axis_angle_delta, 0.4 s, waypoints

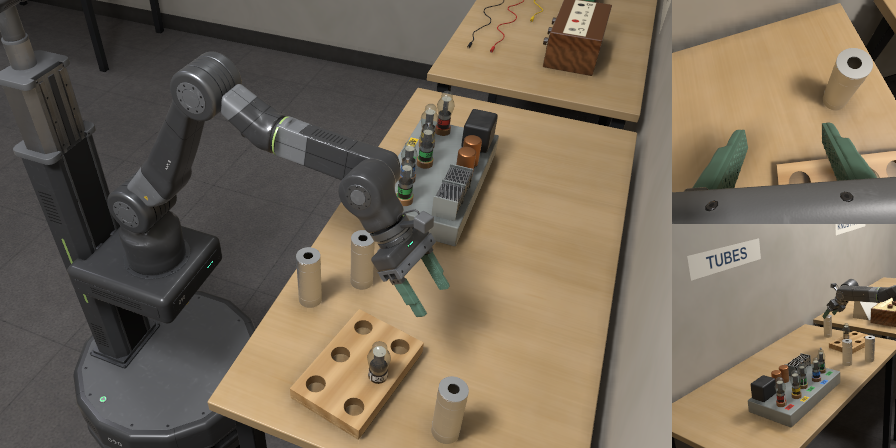R 790 -135 192, 61 -15 -78, -24 -97 -1, 68. Base. Camera 939 -892 1029, -30 69 -66, 92 39 -1

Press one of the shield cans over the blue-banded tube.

position: 2.0 -10.5 -2.3; rotation: -0.04 0.04 -1.00 2.9
base: 0.0 0.0 0.0
